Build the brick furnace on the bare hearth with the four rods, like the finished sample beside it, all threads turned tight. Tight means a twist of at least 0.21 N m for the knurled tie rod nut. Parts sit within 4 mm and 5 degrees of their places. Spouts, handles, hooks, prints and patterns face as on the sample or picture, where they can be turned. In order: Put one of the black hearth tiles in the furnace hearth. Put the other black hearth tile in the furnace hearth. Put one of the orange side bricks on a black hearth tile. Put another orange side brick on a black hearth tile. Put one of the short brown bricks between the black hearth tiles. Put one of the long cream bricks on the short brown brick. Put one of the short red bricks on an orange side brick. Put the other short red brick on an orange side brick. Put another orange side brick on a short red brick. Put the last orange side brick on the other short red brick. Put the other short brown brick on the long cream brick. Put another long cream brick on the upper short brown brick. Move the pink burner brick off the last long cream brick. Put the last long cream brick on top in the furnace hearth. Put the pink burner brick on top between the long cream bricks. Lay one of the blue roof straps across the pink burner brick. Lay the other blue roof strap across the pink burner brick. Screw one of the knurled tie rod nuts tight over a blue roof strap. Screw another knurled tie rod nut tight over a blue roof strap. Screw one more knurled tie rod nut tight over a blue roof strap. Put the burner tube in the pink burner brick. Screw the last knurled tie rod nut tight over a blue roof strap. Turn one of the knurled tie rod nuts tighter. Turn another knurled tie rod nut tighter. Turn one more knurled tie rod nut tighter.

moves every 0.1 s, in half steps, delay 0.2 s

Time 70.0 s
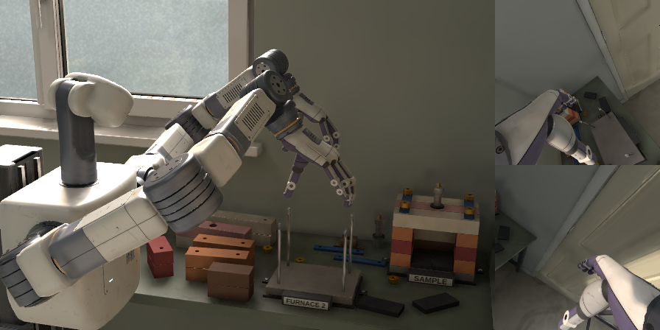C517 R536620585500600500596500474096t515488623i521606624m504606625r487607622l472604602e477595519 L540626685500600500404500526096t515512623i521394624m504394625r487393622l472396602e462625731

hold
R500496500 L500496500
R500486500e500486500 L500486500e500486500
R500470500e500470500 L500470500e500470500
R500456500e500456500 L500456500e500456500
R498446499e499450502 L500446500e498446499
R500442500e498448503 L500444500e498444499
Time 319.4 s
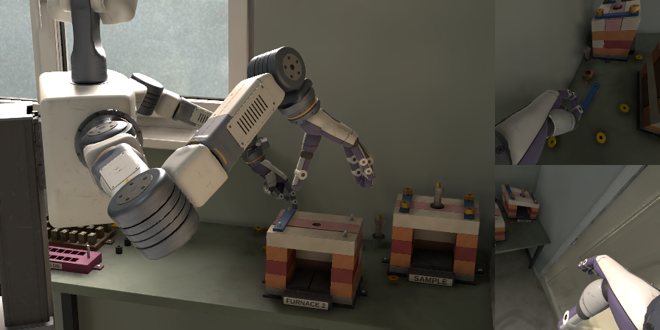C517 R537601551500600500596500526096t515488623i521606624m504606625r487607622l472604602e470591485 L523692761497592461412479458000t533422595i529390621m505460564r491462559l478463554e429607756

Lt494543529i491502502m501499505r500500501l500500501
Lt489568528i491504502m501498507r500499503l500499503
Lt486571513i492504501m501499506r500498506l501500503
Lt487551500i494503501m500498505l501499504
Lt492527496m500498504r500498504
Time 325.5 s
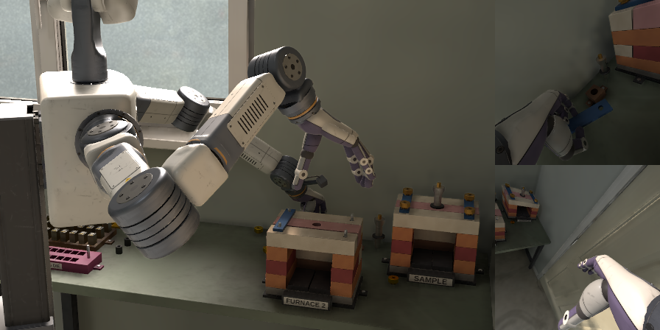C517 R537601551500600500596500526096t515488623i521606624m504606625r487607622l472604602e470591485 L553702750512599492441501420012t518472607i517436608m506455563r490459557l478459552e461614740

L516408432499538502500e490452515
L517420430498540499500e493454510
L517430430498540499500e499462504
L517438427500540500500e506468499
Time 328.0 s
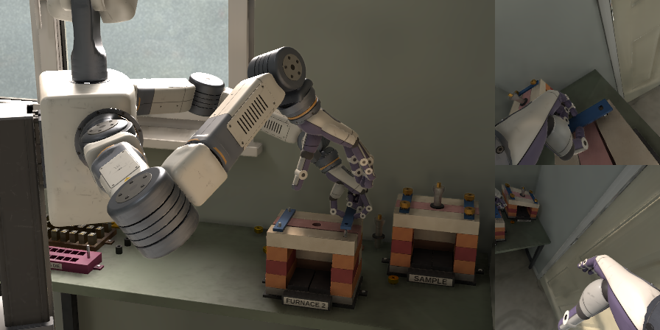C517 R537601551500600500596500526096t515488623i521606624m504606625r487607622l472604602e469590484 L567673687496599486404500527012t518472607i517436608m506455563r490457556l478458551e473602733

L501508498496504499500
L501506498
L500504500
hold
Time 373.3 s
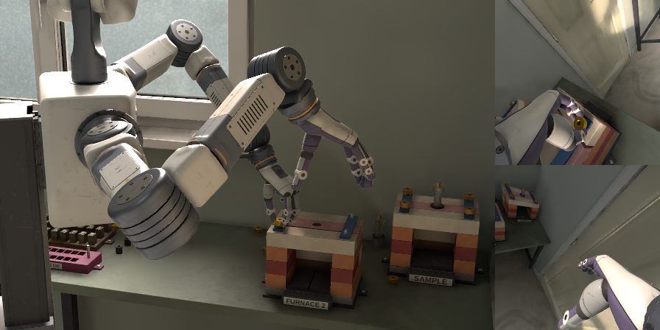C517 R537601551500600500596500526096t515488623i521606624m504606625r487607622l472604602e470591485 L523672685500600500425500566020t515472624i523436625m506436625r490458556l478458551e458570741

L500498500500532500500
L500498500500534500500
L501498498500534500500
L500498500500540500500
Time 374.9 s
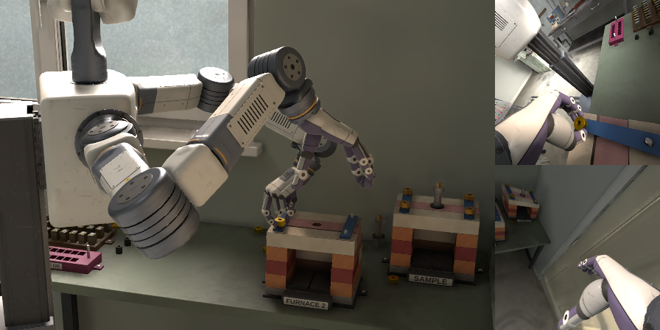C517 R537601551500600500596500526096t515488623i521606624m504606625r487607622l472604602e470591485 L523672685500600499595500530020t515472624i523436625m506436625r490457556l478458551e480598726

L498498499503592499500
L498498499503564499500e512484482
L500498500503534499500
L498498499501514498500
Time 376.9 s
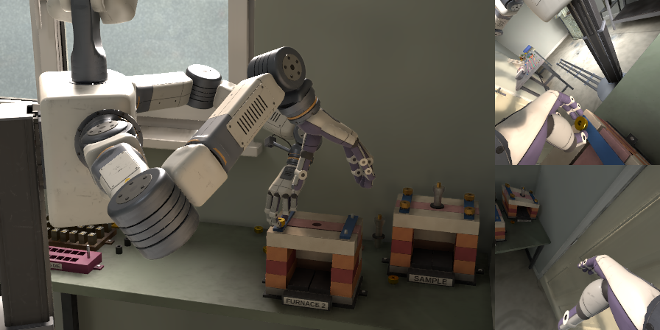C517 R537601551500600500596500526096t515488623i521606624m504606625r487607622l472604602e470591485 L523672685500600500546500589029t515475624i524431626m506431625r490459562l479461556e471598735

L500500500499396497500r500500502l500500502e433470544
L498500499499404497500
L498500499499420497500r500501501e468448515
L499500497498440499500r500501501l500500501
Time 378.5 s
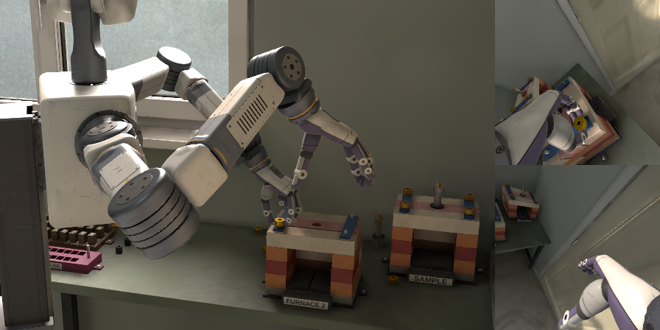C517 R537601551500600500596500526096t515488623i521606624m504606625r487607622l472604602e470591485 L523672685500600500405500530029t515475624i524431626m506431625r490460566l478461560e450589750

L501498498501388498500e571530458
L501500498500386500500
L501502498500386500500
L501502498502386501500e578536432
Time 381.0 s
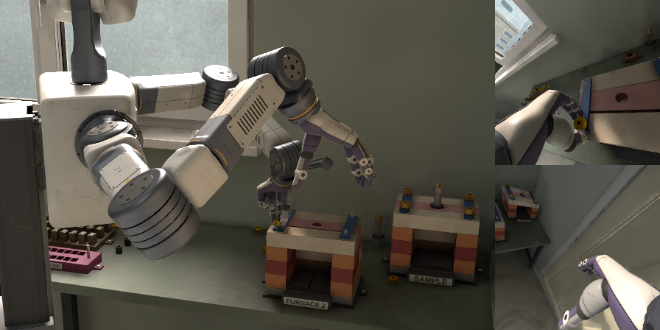C517 R537601551500600500596500526096t515488623i521606624m504606625r487607622l472604602e470591485 L523672685500600500525500403025t515473624i524434626m506434625r490460566l479461560e483596721

L501500498500518500500t501495499i499503499m500502499r500500499l500500499
L501500498500536500500t501488497i499506498m500505498r500500497l501500497
L502500501500568500500t501484495i499509497m499508497e485476523
Re500500500 L502500501500594500500m500508497r500500497l501499497
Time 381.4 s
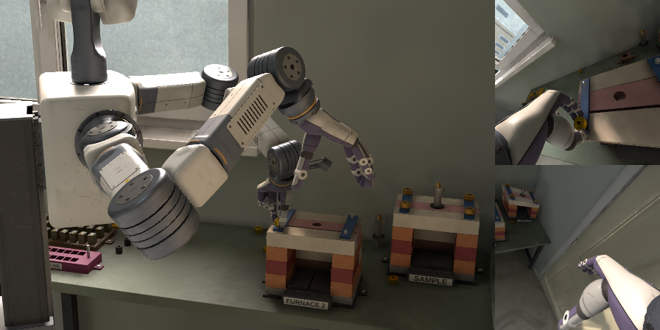C517 R537601551500600500596500526096t515488623i521606624m504606625r487607622l472604602e470591485 L523672685499600500517500401022t515472624i524435625m506434625r490460565l478461559e483595721

L502500501500610500500t501485496i499509498m500508497r500500497l501499497e462458547
L500500500498614499500
L500498500498616499500r500500497l500500498e439462560
L500500500500612500500r500500497l500500498
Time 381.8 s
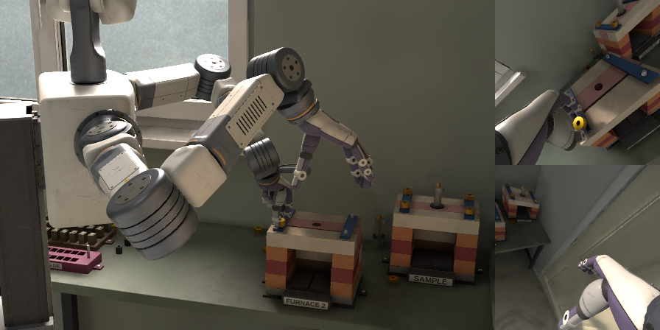C517 R537601551500600500596500526096t515488623i521606624m504606625r487607622l472604602e470591484 L523673685499600500463500407020t515471624i524437625m506436625r491460562l479460556e478590727

L501500498500614500500e418492571
L501500498500614500500t502483495i498507498r499499498l500499498e412512569
L500500500498612499500e417506558
L500500500498610499500
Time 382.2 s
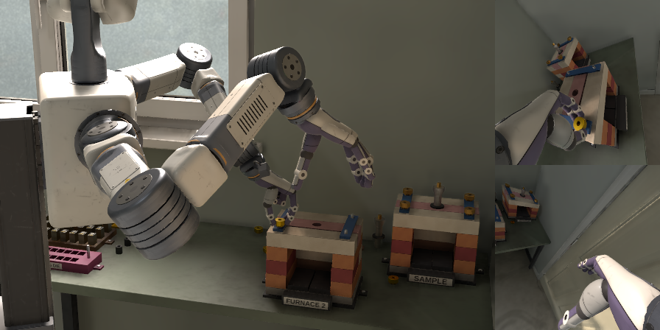C517 R537601551500600500596500526096t515488623i521606624m504606625r487607622l472604602e470591485 L523673685499600500405499470020t515472624i524437625m506436625r491460558l479460553e465585740

L501500498498582499500r500499499l500499499
L503500499498550499500
L501500498500532500500
L501500498500526500500t500484495m500506498r500499499
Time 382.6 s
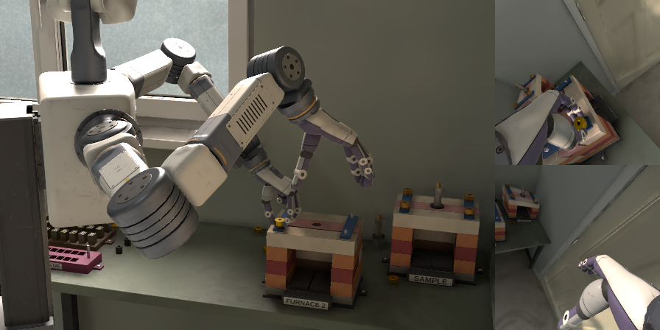C517 R537601551500600500596500526096t515488623i521606624m504606625r487607622l472604602e470591485 L523673685500600500406500534020t516471624i523437625m506436625r490459557l478459552e453583747

L501500498500526500500
L501500498499526502500
L501500498500526500500
L501500498500526500500e522462474
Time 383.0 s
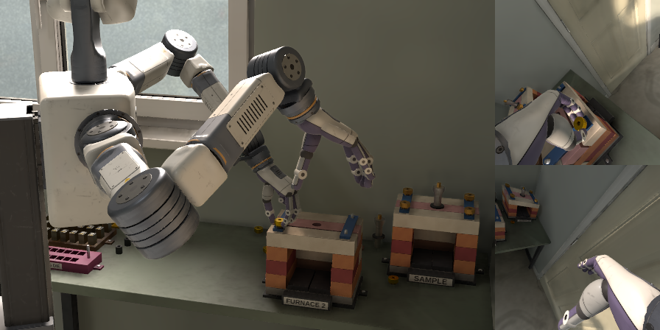C517 R537601551500600500596500526096t515488623i521606624m504606625r487607622l472604602e470591485 L523673685500600500414500551020t515471624i523437625m506436625r490458556l478459551e454577746

L503500499500526500500e508490491
L503500499500528500500
L503500499500530500500
L503500499500532500500
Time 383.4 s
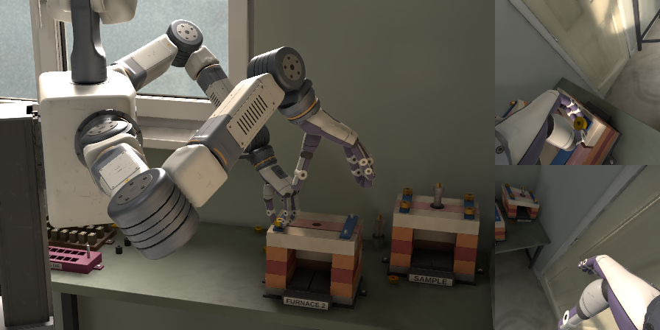C517 R537601551500600500596500526096t515488623i521606624m504606625r487607622l472604602e470591485 L523673685500600500424500565020t515472624i523437625m506437625r490458556l478459551e458570741

L503500499500532500500
L503500499500534500500
L501500498500532500500
L501500498500536500500
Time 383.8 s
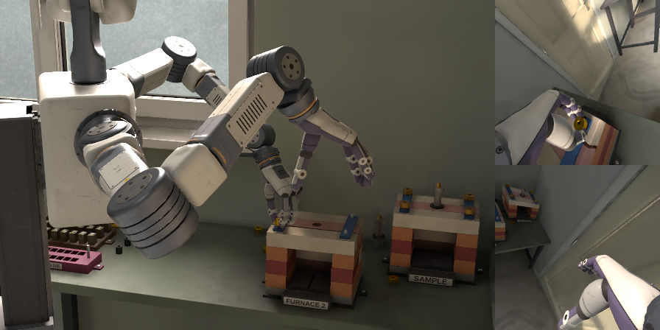C517 R537601551500600500596500526096t515488623i521606624m504606625r487607622l472604602e470591485 L523673685500600500440500580020t516472624i523437625m506437625r490458556l478459551e454582747

L503500499499558502500
L503500499501584503500e535548483
L503500499500602500500
L503500499500610500500t499483495i499507498m500505498r500499500e570528452
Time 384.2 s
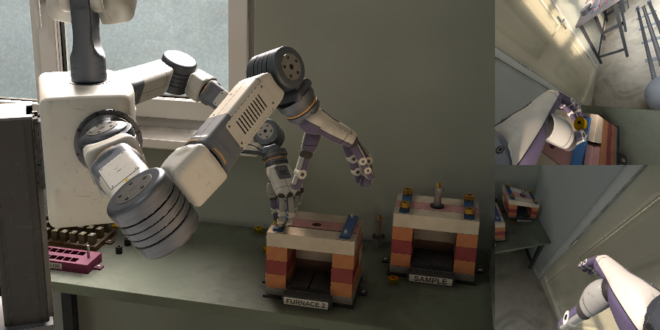C517 R537601551500600500596500526096t515488623i521606624m504606625r487607622l472604602e470591485 L523673685500600500469500595020t516472624i523437625m506437625r490458556l478459551e454591748

L501500498499614502500
L501500498501616503500e578512432
L501500498502618501500
L501500498502616501500e571502425
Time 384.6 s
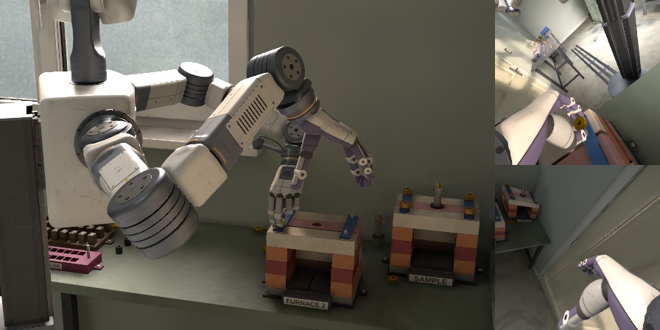C517 R537601551500600500596500526096t515488623i521606624m504606625r487607622l472604602e470591485 L523673685501600500542500591020t516471624i524436626m506436625r490457556l478459551e466597740

L501498498502614501500t497484495i499509497
L501498498502616501500e555488431
L501500498502618501500
L499498497503616502500e533482450
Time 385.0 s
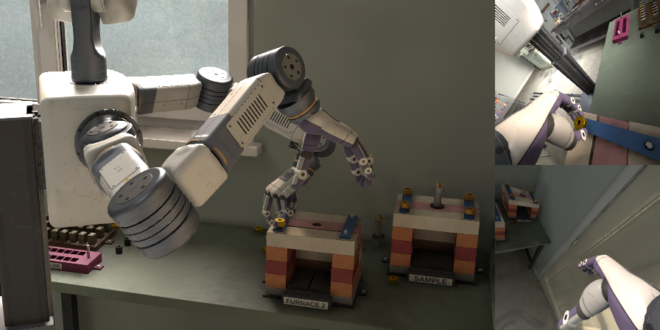C517 R537601551500600500596500526096t515488623i521606624m504606625r487607622l472604602e470591485 L523673685501600499594499534020t515471624i524436626m506436625r490457556l478459551e479598726

L499498497503598502500
L499498497502568501500
L499498497503538499500
L498498499503516499500
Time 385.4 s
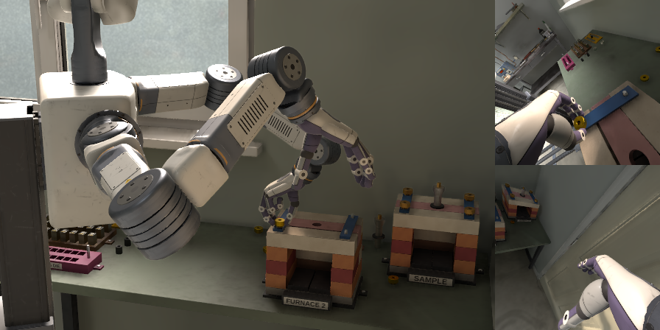C517 R537601551500600500596500526096t515488623i521606624m504606625r487607622l472604602e470591485 L523673685500600499594500465020t514470624i525436625m506435625r490457556l478459551e486595717

hold
Lt500485496i498508498m500508498
hold
Lt500490497i499506498m500505498
L498498499500498500500t500498499i500502499m500501499
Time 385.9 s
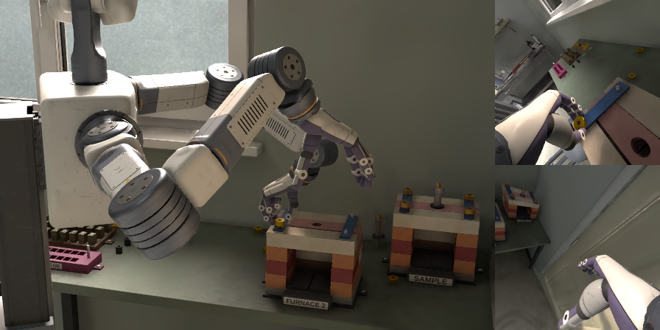C517 R537601551500600500596500526096t515488623i521606624m504606625r487607622l472604602e470591485 L523673685500600500589500454020t514470624i524436626m506435626r490457556l478459551e486594716

L500498500500488500500t500502500i500499500m500498500
L500498500500470500500t499503500i500496500m500496500e501502503
L500500500502448501500t500506500i500493500m500494500r500500501l500500501
L500500500502420501500t500508500i499490500m500493500r500501502l500500503
L499502502500398500500i499493500r500502506l500501503e475520538
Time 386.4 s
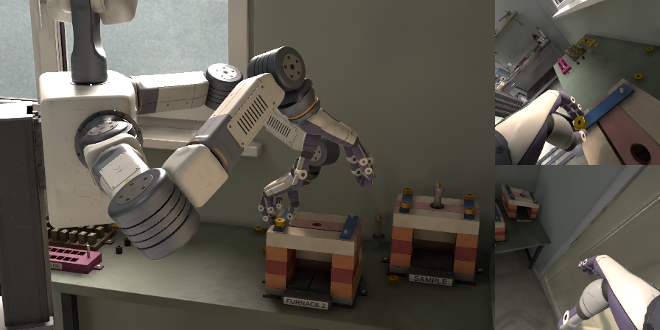C517 R537601551500600500596500526096t515488623i521606624m504606625r487607622l472604602e470591485 L523672685500600499593500462024t514473624i525434626m506433625r490457556l478459551e486594716

L499500502500388500500i499497500r500501504l501502505
L499500502500386500500i500501500l500501503e457504558
L499500502500386500500i500501500r500502503l500500503
L499500502500388500500r500502504l500500502
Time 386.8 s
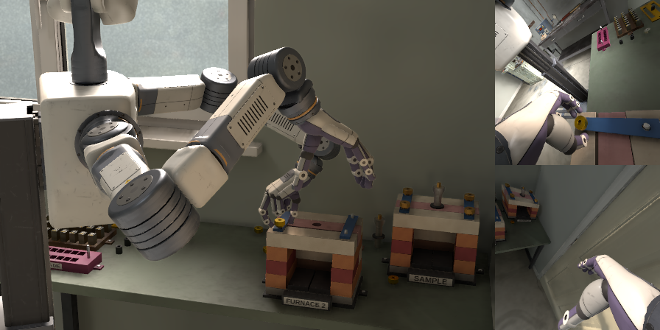C517 R537601551500600500596500526096t515488623i521606624m504606625r487607622l472604602e470591485 L523673685500600500594500534040t514480624i524425626m506426626r490459561l479460556e482598722

L497500501498386499500e426498576
L497500501499386497500l500500501
L499500502499386497500r500499501l500500501e417480568
L498498499498390499500
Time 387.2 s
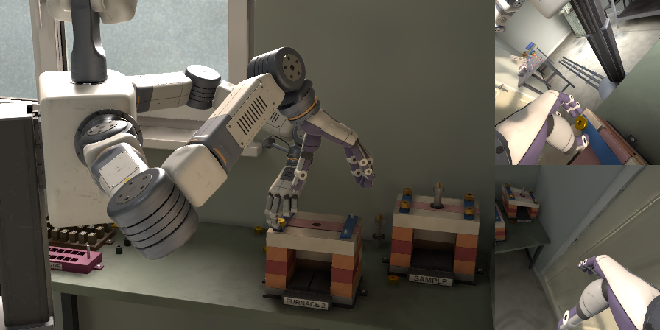C517 R537601551500600500596500526096t515488623i521606624m504606625r487607622l472604602e470591484 L523673685500600500543500590040t514480624i524426626m506426626r490461565l478460558e471598736

L498498499498396499500l501501501
L498500499501406498500e454458527
L499500497501424498500
L499498497498446499500e493452500
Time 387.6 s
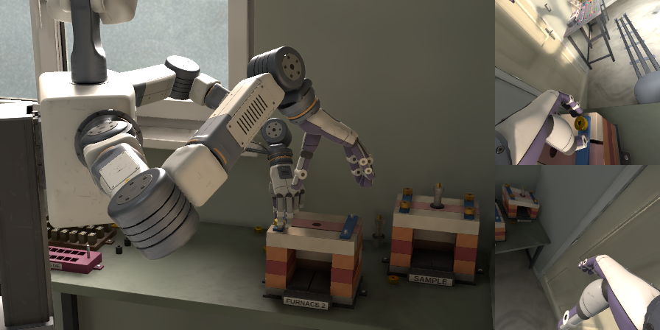C517 R537601551500600500596500526096t515488623i521606624m504606625r487607622l472604602e470591485 L523673685500600500470500595040t514480624i524426626m506426626r490460566l479461559e456594747

L499500497498460499500
L500500500500464500500
L500500500500464500500
L500500500500464500500e515452481
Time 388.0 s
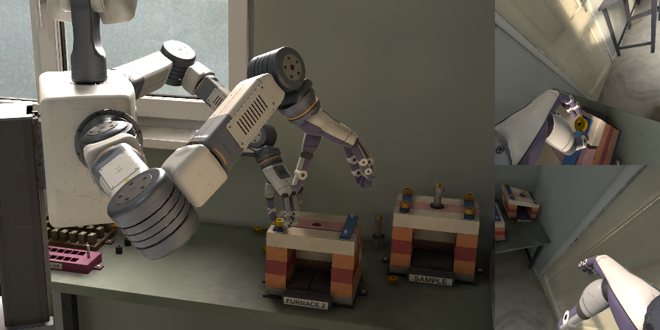C517 R537601551500600500596500526096t515488623i521606624m504606625r487607622l472604602e470591485 L523673685500600500437500578040t514480624i524426626m506426626r490460566l479461560e453584748

L498500499499462502500e504484493
L497500498499458502500e482532517
L500500500500454500500e468568531
L502500504501450498500e470582528
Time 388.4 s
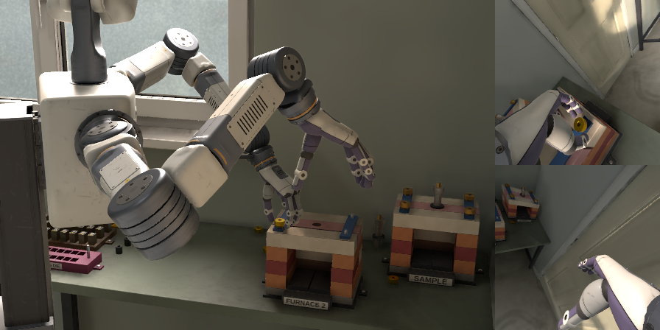C517 R537601551500600500596500526096t515488623i521606624m504606625r487607622l472604602e470591485 L523673685500600500420500560040t514480624i524426626m506426626r490460566l479461560e455576745

L502498504501448498500e478574519
L502500501500432500500
L503500499500410500500
L504500498501394498500
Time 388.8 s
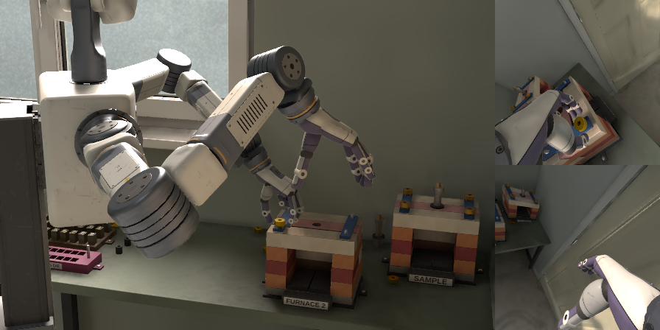C517 R537601551500600500596500526096t515488623i521606624m504606625r487607622l472604602e470591485 L523673685500600500406500533040t514480624i524426626m506426626r490460566l479461560e450590750

L501500498501390498500e572530456
L501500498501408498500
L500498500502434501500
L499486502501462503500
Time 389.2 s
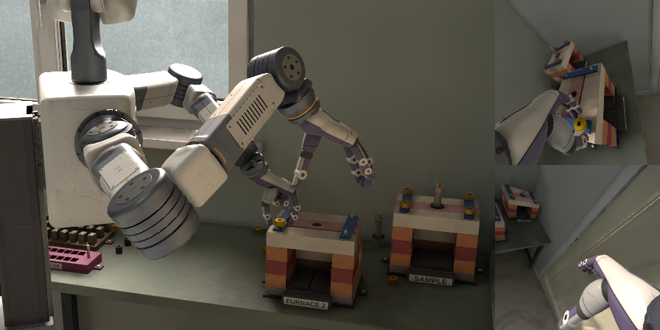C517 R537601551500600500596500526096t515488623i521606624m504606625r487607622l472604602e470591485 L523672685500600500409500459040t514480624i524426626m506426626r490460566l479461560e458599745

L498468503500482500500
L497462519500488500500
L494468542500480500500
L493482565498470499500e467488524
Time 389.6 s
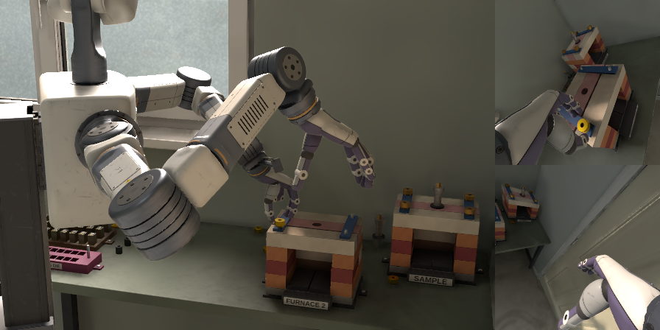C517 R537601551500600500596500526096t515488623i521606624m504606625r487607622l472604602e470591485 L523668686501600500421500438040t514480624i524426626m506426626r490460566l479461560e464600741

L492500578497464498500e462494525
L491516587498460496500e464500522
L490524589499458497500e465510520
L490528584499458497500e466518519
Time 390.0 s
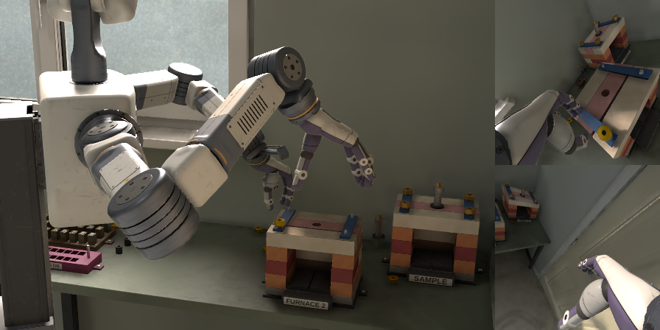C517 R537601551500600500596500526096t515488623i521606624m504606625r487607622l472604602e470591485 L522666699502600498436500423040t514480624i524426626m506426626r490460566l479461560e458598745

L490530584499460497500e468516515
L489538586499460497500e472512513
L489542586501460496500
L490542584501458496500
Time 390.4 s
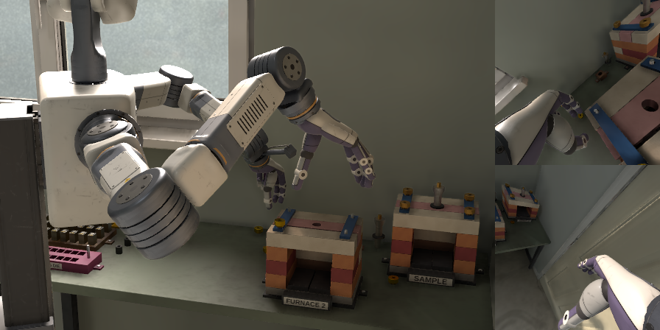C517 R537601551500600500596500526096t515488623i521606624m504606625r487607622l472604602e470591485 L520672716504600499461500408040t514480624i524426626m506426626r490460566l479461560e451600749

L490542584501458496500
L492542585501460496500
L490544584501460496500
L490542584501460496500e494510501
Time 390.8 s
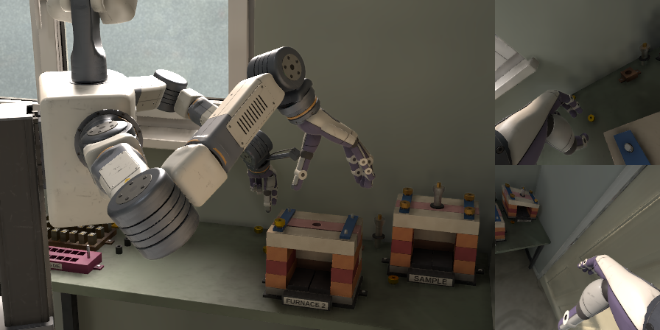C517 R537601551500600500596500526096t515488623i521606624m504606625r487607622l472604602e470591485 L518680733507600500489501401040t514480624i524426626m506426626r490460566l479461560e447604751

L490542584501458496500
L492542585501460496500
L490544584499458497500
L492542585501460496500
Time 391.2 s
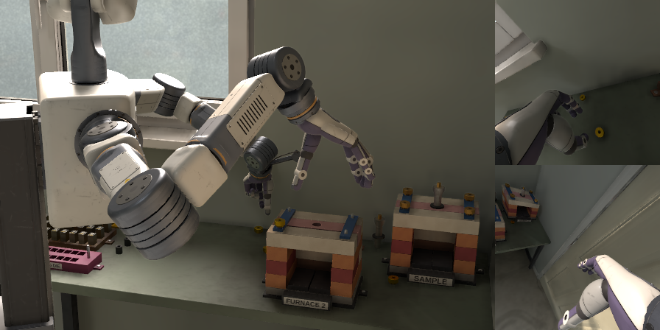C517 R537601551500600500596500526096t515488623i521606624m504606625r487607622l472604602e470591485 L516689750510599503517501401040t514480624i524426626m506426626r490460566l479461560e445607751

L490542584501458496500
L490542584502460497500
L490542584502460497500e526524481
L491542583502460497500e535526475
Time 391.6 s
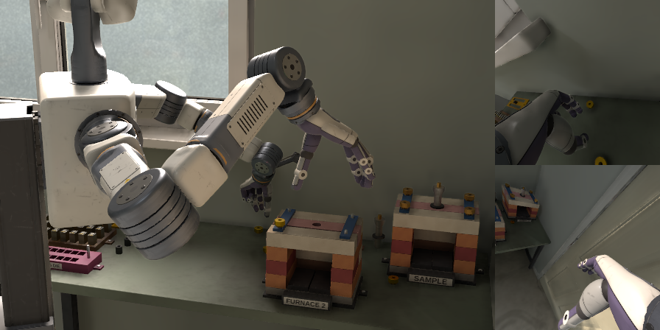C517 R537601551500600500596500526096t515488623i521606624m504606625r487607622l472604602e470591485 L514696766511599505541500409040t514480624i524426626m506426626r490460566l479461560e446612750

L492540581504460498500
L494538561504470498500
L496536536501484498500
L497526515501494498500
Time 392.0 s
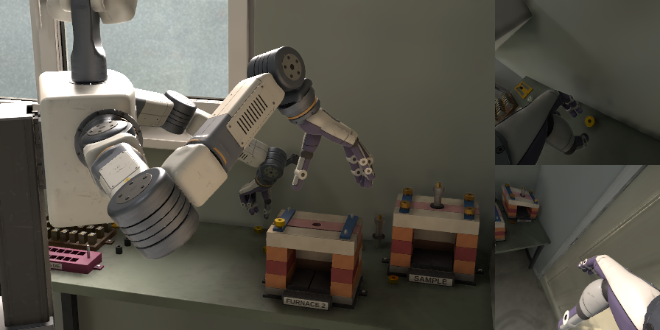C517 R537601551500600500596500526096t515488623i521606624m504606625r487607622l472604602e470591485 L512706784511599510567500426040t514480624i524426626m506426626r490460566l479461560e452618745

hold
hold
hold
hold
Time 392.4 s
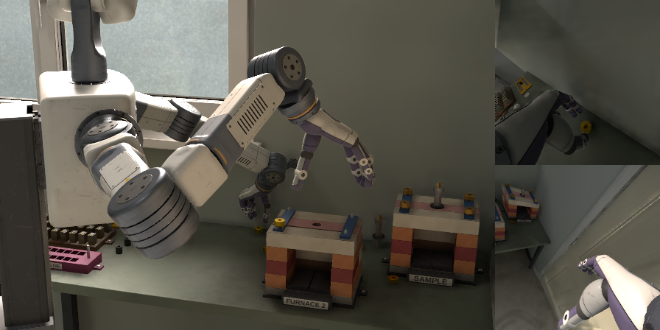C517 R537601551500600500596500526096t515488623i521606624m504606625r487607622l472604602e470591485 L512710787511599511570500429040t514480624i524426626m506426626r490460566l479461560e456622741

L501500503
hold
hold
hold
L498514499500498500500
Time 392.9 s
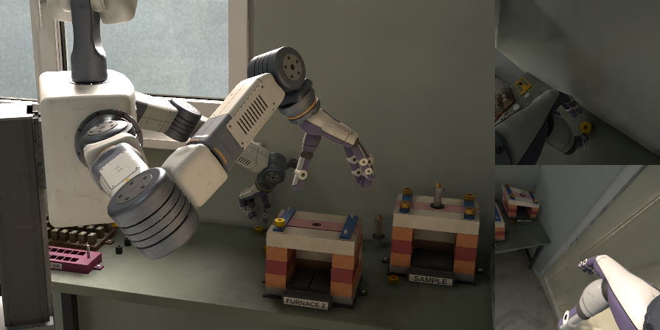C517 R537601551500600500596500526096t515488623i521606624m504606625r487607622l472604602e470591485 L512710787511599511570500429040t514480624i524426626m506426626r490460566l479461560e456622741

L497528501
L498536499500498500500
L500534500
L500532500
L500526500
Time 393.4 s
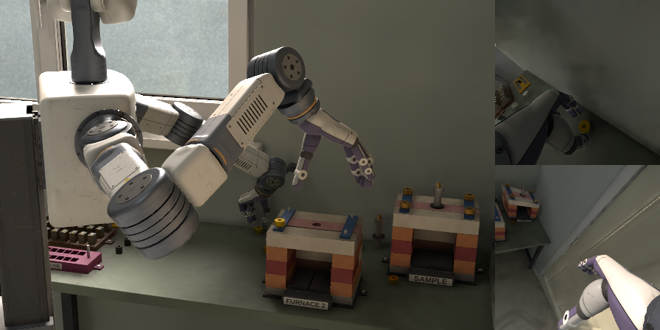C517 R537601551500600500596500526096t515488623i521606624m504606625r487607622l472604602e470591485 L511714787511599511571500429040t514480624i524426626m506426626r490460566l479461560e457625739

L500516500
hold
hold
hold
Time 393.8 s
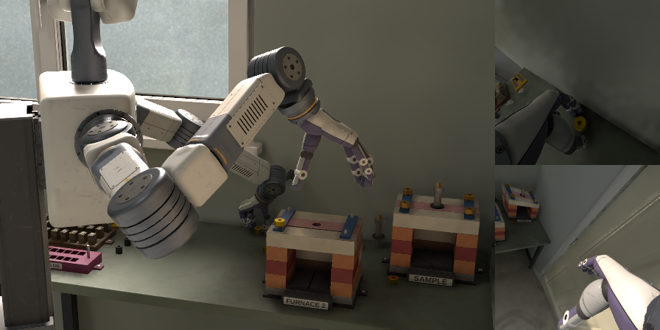C517 R537601551500600500596500526096t515488623i521606624m504606625r487607622l472604602e470591485 L512719787511599511571500430040t514480624i524426626m506426626r490460566l479461560e460629735

Lt501496501i500505500m500505500
hold
Lt500496500i500506500m500505500
Lt500495500i500506500m500506500
Lt500495500i500506500m500505500
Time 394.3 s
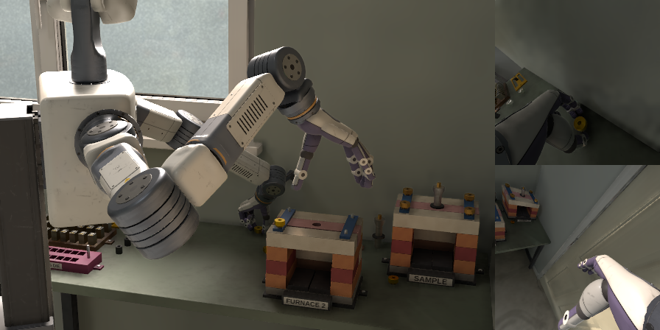C517 R537601551500600500596500526096t515488623i521606624m504606625r487607622l472604602e470591485 L511720787511599511571500430033t515478625i524430626m506429626r490460566l479461560e460629735

Lt500495500i500506500m500506500
Lt500500499i500506500m500506500
Lt500495499i499503499m500502499
Lt501486496i499505498m500504497r500500498l500500498
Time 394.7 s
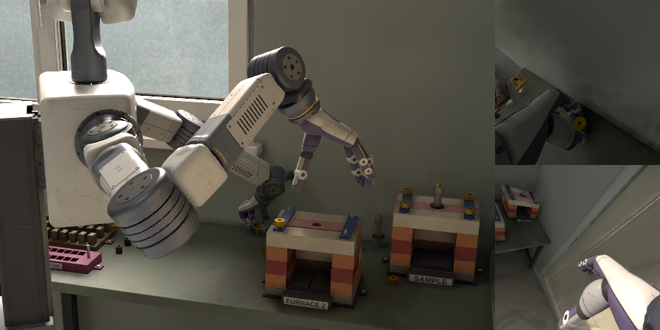C517 R537601551500600500596500526096t515488623i521606624m504606625r487607622l472604602e470591485 L511720787511599511571500430024t515474625i524435626m506435626r490460566l479461560e460629735

Lt502477494i499506497m500506496r500500497
L501490498t503478493i499509497m499509496l501500497
L502470494500502500500t503480494i498510497r500500497
L506450480500508500500m499510496r500500497l501499497
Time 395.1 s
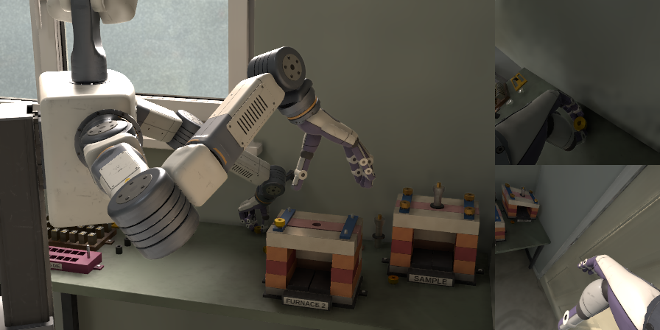C517 R537601551500600500596500526096t515488623i521606624m504606625r487607622l472604602e470591485 L511720787511599511571500430021t515472624i524437625m507436625r490460564l479461558e460629735

L510438456500518500500m500510496e465446549
L516434432500528500500i498511496r499500497l500500498e465442546
L520432415500534500500l500500498
L524432406500538500500t502481494r500499497l500500498
